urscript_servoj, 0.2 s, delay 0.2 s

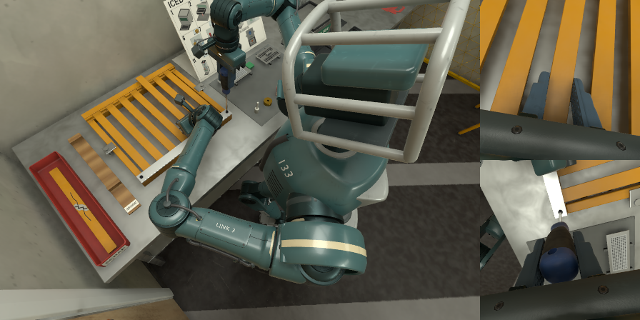R joints 123 73 -90 130 119 -106 -168, 294 -275 195, 1 1 -100, 76 -65 0, 33. L joints 86 -8 -98 91 -138 65 74, 442 -221 35, 57 -44 -70, -61 -79 -1, 27. Torso joints 319. Base. Camera 213 295 743, 1 -47 -88, -99 -11 4
servoj([2.1540, 1.2694, -1.5727, 2.2701, 2.0734, -1.8579, -2.9326]) # right
rq_move(179) # right
servoj([1.4938, -0.1402, -1.7036, 1.5846, -2.4150, 1.1383, 1.2922]) # left
rq_move(192) # left
set_torso([0.319])
set_base([0.000, 0.000, 0.0000])

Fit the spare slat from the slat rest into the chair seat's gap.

servoj([2.1476, 1.2737, -1.5778, 2.2754, 2.0673, -1.8510, -2.9341]) # right
rq_move(255) # right
servoj([1.4927, -0.1057, -1.7094, 1.6917, -2.4359, 1.2013, 1.3468]) # left
rq_move(255) # left
